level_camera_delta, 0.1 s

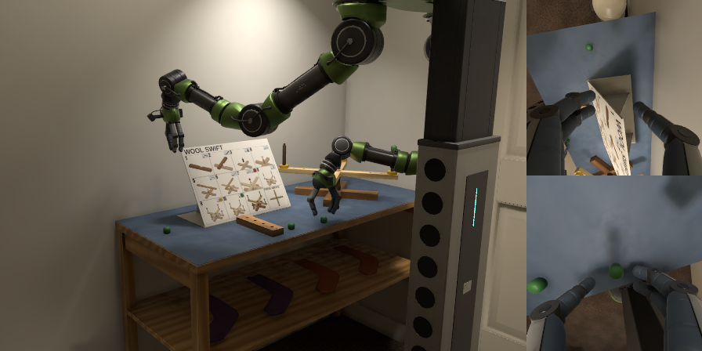R 221 503 1710, 0 100 0, 90 0 43, 52, tips 0 -35 146, 12 33 146, -12 34 146. L -316 275 1728, 8 100 -2, -46 5 88, 52, tips 0 35 145, 12 -34 146, -12 -34 146. Base. Camera 1351, 0 21 98, 100 0 0

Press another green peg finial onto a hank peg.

R500500500500500500501t500500500i500500500m500500500 L479554450500492504500t500500500i500500500m500500500 B500500500
